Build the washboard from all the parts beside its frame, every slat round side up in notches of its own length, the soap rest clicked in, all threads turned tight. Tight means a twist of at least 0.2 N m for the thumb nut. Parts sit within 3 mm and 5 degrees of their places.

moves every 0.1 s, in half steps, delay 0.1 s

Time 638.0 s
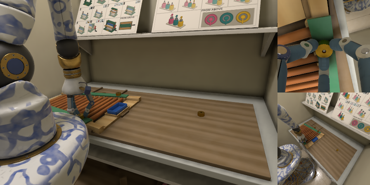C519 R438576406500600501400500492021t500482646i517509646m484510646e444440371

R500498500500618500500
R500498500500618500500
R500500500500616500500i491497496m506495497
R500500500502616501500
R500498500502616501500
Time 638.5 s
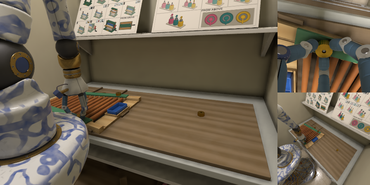C519 R437576406500600501446500584021t500482646i517509646m484510646e437439372

R500498500500616500500
R500500500500616500500
R500500500500616500500
R500498500500614500500
R500500500500616500500
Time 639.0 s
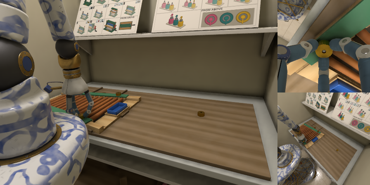C519 R437576406500600501548499588021t500482646i516509646m484509646e431440372

R500500500503616499500
R500500500503616499500
R500500500500616500500
R500500500500614500500i491498497m506494497
R500500500500582500500
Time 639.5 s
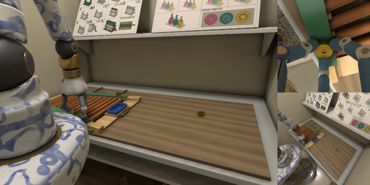C519 R437576406500600501599500511021t500482646i517509646m484510646e425440373

R500498500500538500500
Ri489500496m504491496
hold
Ri488501496m505489496
R501500498500518500500t500510495i483499493m510487493
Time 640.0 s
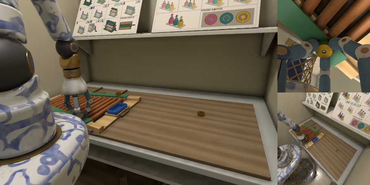C519 R437576406500600500597500474021t500482646i517508646m484512646e422441373

R501500498502542501500t500512494i481497491m512485491
R498500499502558501500m512485492
R500500500500560500500i485493492m511485492
R500500500500544500500t500513494
Rm510484492
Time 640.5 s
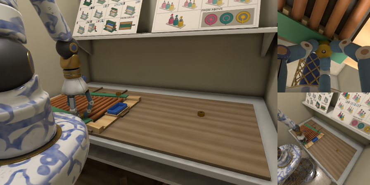C519 R437576406500600501579501439019t500482646i515510646m486511645e419441373

R499500502500506500500
Rm508483492
hold
Ri483494492m509481492
R499500502500524500500t500518491i479491488m513479488
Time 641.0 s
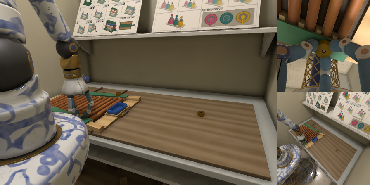C519 R437576406500600501576501435019t500482646i515510646m486512645e419441373

R499500502500556500500i478491487m514478487
R499500502500554500500
Rm513477487
R502500501501508498500
hold
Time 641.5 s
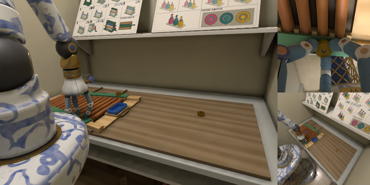C519 R437576406500600501555501416019t500482646i516508646m487512645e416442374

Ri477493488m511476488
Rt501520490i476493487m512475487
R500500500500522500500t501525486i470489481m518472481
R500500500500548500500t501526485i470489480m519472480
R502500501500546500500t501525485i469489480m518471480
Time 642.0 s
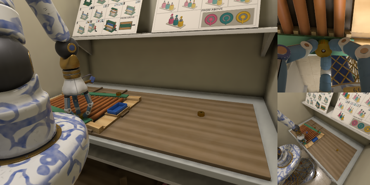C519 R437576406500600501546501411019t500482646i516508646m488511645e416442373

R502500501500524500500t501525485i469490480
hold
Rt501526485i469491480m516469480
Rt501523487i472489482m517473481
Rt500511495i486496494m509487493
Rt500499500i499500500m500500501
Rt500499500i500501500m499500500
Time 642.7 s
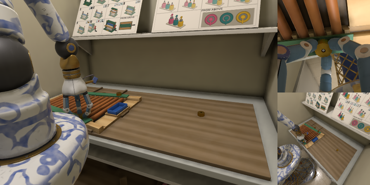C519 R437576406500600501532501405019t500481646i517507646m489512645e414442374

Rt500499500i501501500m498500500
Rt500499499i501502499m498500499
Rt500497500i503503500m496500500
Rt500495499i504504500m492500500
Rt500496500i504504501m491500501
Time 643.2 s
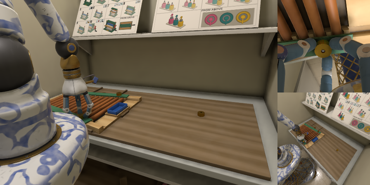C519 R437576406500600501531501405027t500477646i519509646m485514645e414443374

Rt500498500m493499501
Rm497499501
hold
hold
R500468504500494500500
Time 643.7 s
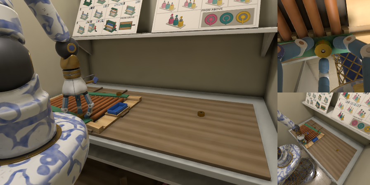C519 R437576406500600501531501405035t500474646i522512647m478513646e414443374

R501438514500484500500
R502432533500458500500
R504442555498434499500
R507456567498420499500
R505470566500418500500
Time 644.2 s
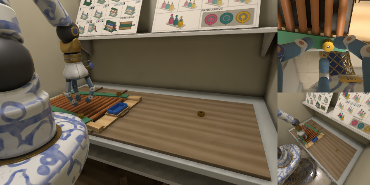C519 R438562416500600501568501427035t500474646i522512647m478513646e416438366

R505480566500418500500e503512529
R505486566501418498500
R505492566501418498500
R507494567500418500500
R505496566500418500500
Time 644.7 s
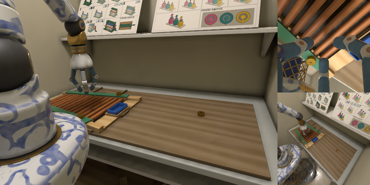C519 R439558434500600501600500494035t500474646i522512647m478513646e418443375

R504498564501418498500
R505502566503418499500
R505504566500418500500
R505506566500418500500
R506508565500418500500
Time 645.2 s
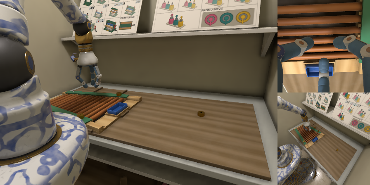C519 R440558452501600501576499565035t500474646i522512647m478513646e423449387

R506510565503418499500
R505512566503416499500
R505516566501416498500
R507520567501418498500
R507522567501418498500e521550546
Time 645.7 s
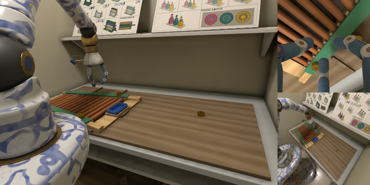C519 R441562469501600502511498599035t500474646i522512647m478513646e430459398

R505526566501418498500
R506534565501418498500
R506544565501420498500
R504558555501434498500
R503566540501450498500
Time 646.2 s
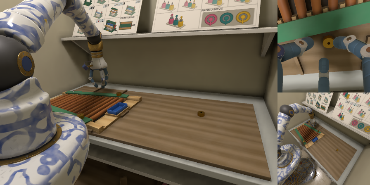C519 R442572486501600502443499582035t500474646i522512647m478513646e436478411

R500544521502472501500
R501516507502490501500
hold
hold
R500516500497500501500
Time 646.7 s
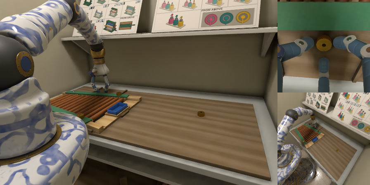C519 R442578489500600503433498574035t500474646i522512647m478513646e437483413

R500530500496500503500
R500526500496500503500
hold
hold
Rt500502500i497499500m502499500
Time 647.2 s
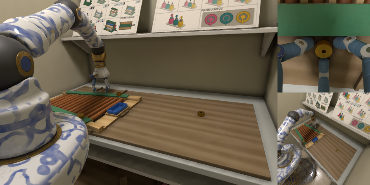C519 R442582489499600500433499574035t500474646i522512647m478513646e438487415

Rt500504500i495498500m504498500
Rt500504500
Rt500504500i496498500m504498500
Rt500504500i496497500m504498500
Rt500504500i496497500m504498500
Rt500504500i498499500m499500500
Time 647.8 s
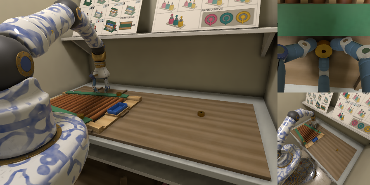C519 R442582489499600500433499574024t500480646i517510647m483511647e438487415

Rt500502499i496498498m503498498
Rt500505497i492496495m508495496
Ri493495496
hold
Ri494496497m507497497
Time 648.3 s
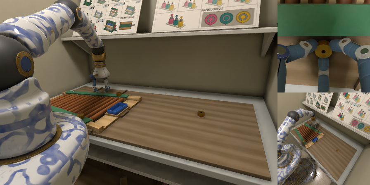C519 R442583489499600500433499574021t500481646i516509646m483509646e438487415

hold
Ri493497497
hold
R498494499501498498500i492496497m507496497
R493472501504490497500t500505498
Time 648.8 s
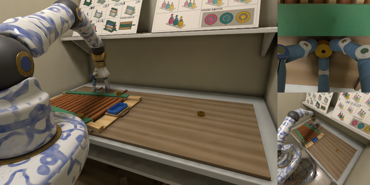C519 R442582489499600501433499574021t500481646i516509646m483510646e438487415

R484450500505478498500
R466450500500450500500m508496497
R450464500496426500500
R443478501496414500500
R442484498497412501500
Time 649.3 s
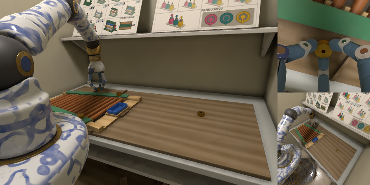C519 R434573489500600501409499540021t500481646i516509647m483509646e435481412

R442488498499412502500
R441490500500412500500
R443492501500412500500
R441494500500412500500
R441496500499412502500
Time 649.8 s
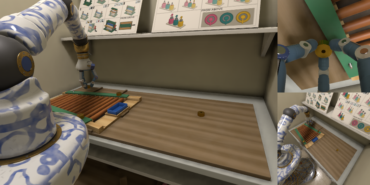C519 R419570489500600500408500461021t500481646i516509647m483509646e432482413

R439498499499410502500
R441498500500410500500
R441500500502412501500
R441502500502414501500
R445504500500420500500
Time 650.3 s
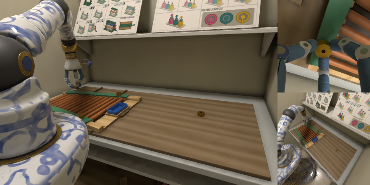C519 R405570488499600500458500409021t500481646i516509647m483509646e428485414

R467504498500450500500
hold
hold
R502498501500500500500
hold
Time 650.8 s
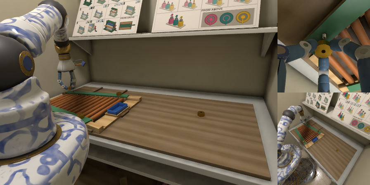C519 R397570488499600500495500400021t500481646i516509647m483509646e426487415

hold
R511500504
R521500507
R518502505
R506506501
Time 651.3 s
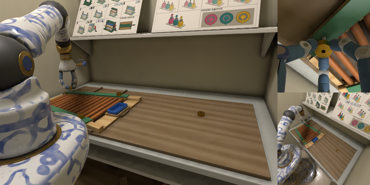C519 R399570489500600500495500400021t500481646i516509647m483509646e426488415

R500510500
R500512500
R500514500
R500514500i492495496m508497496
R500508500
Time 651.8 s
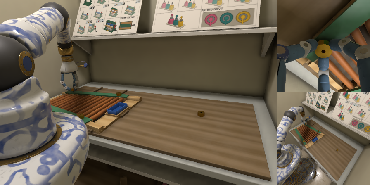C519 R400573489500600500495500400021t500481646i516509647m483509646e427489415

R500504500t500504499i494496497m507498497
hold
hold
R500500500500548500500t500505498i492495496m508496497
R500500500500598500500
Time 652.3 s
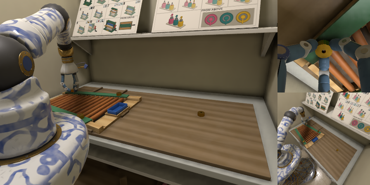C519 R400575489500600500482500402021t500481646i516509647m484510646e426490416

R500500500500620500500
R502500501500622500500
R502500501500622500500
R501500498500622500500
R501500498500624500500
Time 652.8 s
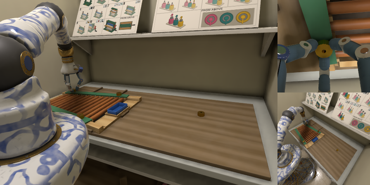C519 R400575490499600500404499472021t500481646i517508647m485511646e422488415

R501500498500622500500i490497496m506495497
R501500498500622500500e474498497
R500500500500622500500
R500500500500622500500
R500500500500622500500
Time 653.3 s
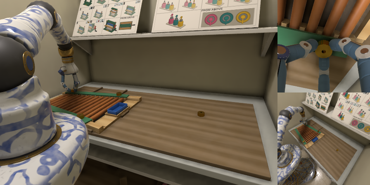C519 R400575489499600500433499574021t500481646i516509646m484510646e417488413

R500500500500622500500
R498500499500624500500
R498500499500622500500
R500500500500620500500
R500500500500622500500
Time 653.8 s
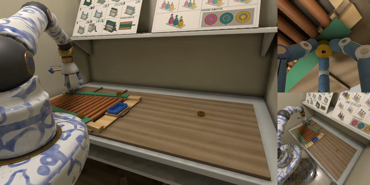C519 R400575489499600500526500596021t500481646i516509646m484510646e413488413

R498500499500622500500
R498500499500622500500
R500500500500622500500
R500500500500622500500
R500500500500622500500
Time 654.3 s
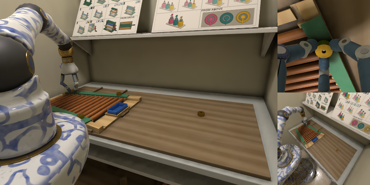C519 R400575489499600500598501518021t500481646i516509646m484510646e409489412

R500500500500622500500
R500500500501622498500t500503498i494497497m506496497
R498502499501622498500t500501499i498499499m502499499
R500502500500614500500t500499500i501500500m499500500
R500500500500574500500t500499500i501501500m498501500
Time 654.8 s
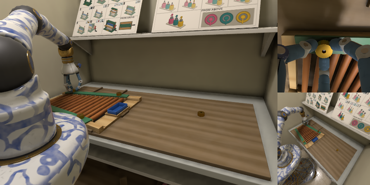C519 R400575489499600500552501415023t500480646i517509647m484511646e404491411

R500500500500528500500t500498500m498501500
R500500500i500501500m498501500
Ri500501500
R500500500500492500500
R500498500500450500500
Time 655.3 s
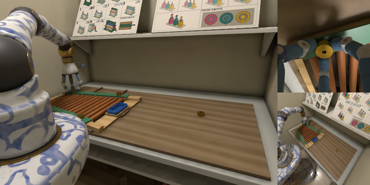C519 R400575489499600500542500409027t500478646i518510647m481512646e404492411

R500498500500404500500
R500498500500382500500
R500500500500378500500e508496502
R500500500500380500500
R500500500500378500500i501500499
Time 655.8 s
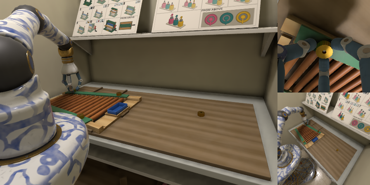C519 R400575490499600500597501476027t500478646i519511647m481512646e406490412

R503498499500378500500i501500500
R503498499499378502500
R500498500499378502500t500499501
R500500500500378500500
R500500500500378500500
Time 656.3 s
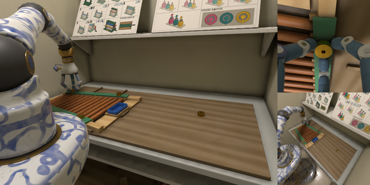C519 R400575490499600500555500584029t500478647i520511647m481512646e411488412

R501500498500378500500
R500498500500378500500
R500498500500378500500
R500498500500378500500
R502500501500380500500
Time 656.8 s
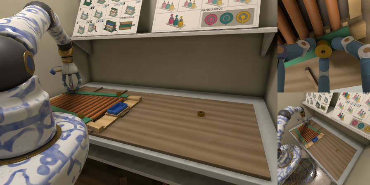C519 R400575490499600501459499591029t500477647i520511647m481512646e415488413

R500498500500378500500
R500500500500378500500
R501498498500378500500
R500500500498380499500
R500498500500378500500
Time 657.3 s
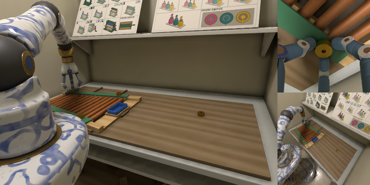C519 R400575490499600500400499503029t500477647i520511647m481512646e420488414

R500500500500378500500
R501500498500380500500
R500500500500378500500t500503500i497499500m502498500
R500500500500376500500t500505500i495497500m504497500
R500498500500384500500t500505500
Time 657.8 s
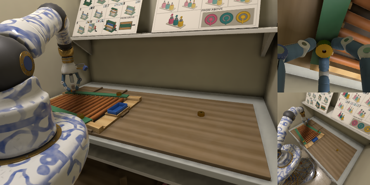C519 R400575490499600500464500407025t500480647i518510647m482510646e425490415

R500498500500428500500i497498500m504498500
R500500500500474500500t500502499i496497498m504499499
R500500500500496500500t500505497i492494495m508497496
Rt500506497i490493494m509497495
R500500500500508500500
